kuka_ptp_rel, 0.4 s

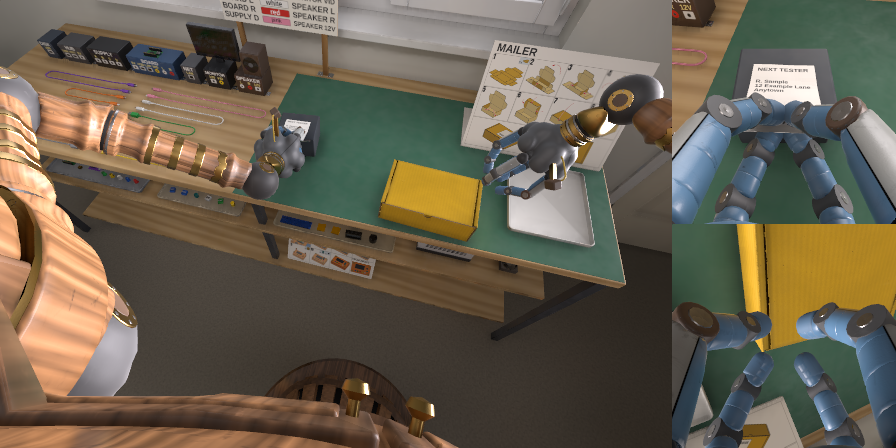R joints 58 79 -94 98 97 -70 -4, 697 -227 916, 2 42 -91, 74 60 30, 36, tips 0 -28 179, 28 0 178, 0 27 179, -28 0 179. L joints 57 86 -132 119 -12 -68 -107, 744 328 865, 90 11 -42, 39 -66 64, 2, tips 0 12 178, 12 1 177, 1 -10 179, -10 0 178. Torso joints 314. Base. Camera 104 18 1543, 50 14 -86, 26 -97 0

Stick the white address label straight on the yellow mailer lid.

R: PTP_REL {A1 -0.11, A2 -0.03, A3 0.01, A4 -0.24, A5 0.06, A6 -0.04, A7 -0.12}
L: PTP_REL {A1 -0.09, A2 4.44, A3 3.24, A4 7.71, A5 5.13, A6 -4.20, A7 -1.82}
L: GRIP(0.0)
L: SET_thumb({thumb_x 0.0, thumb_y 2.2, thumb_z 1.1})
L: SET_index({index_x 1.1, index_y 0.0, index_z 1.0})
L: SET_middle({middle_x 1.2, middle_y -1.0, middle_z 1.0})
L: SET_ring({ring_x -2.0, ring_y -0.1, ring_z 1.5})
